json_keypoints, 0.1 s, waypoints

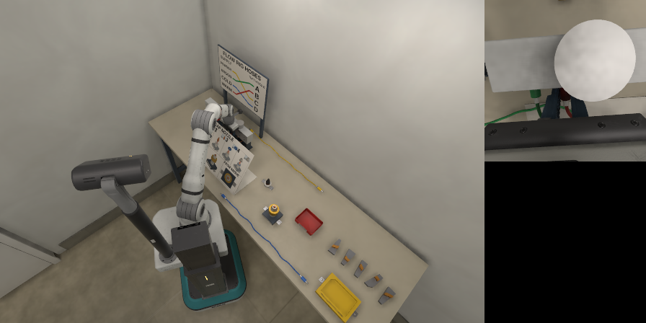R 585 -317 956, 8 -14 -99, -89 -46 0, 14. Base. Camera -489 -99 2195, 55 -15 -82, -25 -97 1
{"arm": {"points": [576.0, -299.7, 1074.1, 600.3, -309.0, 955.7, 569.8, -324.8, 955.7]}, "base": [0.0, 0.0, 0.000]}

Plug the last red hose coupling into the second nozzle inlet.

{"arm": {"points": [582.1, -313.2, 1075.1, 599.7, -324.8, 956.6, 581.7, -334.0, 956.5]}, "base": [0.3, 0.0, 0.000]}
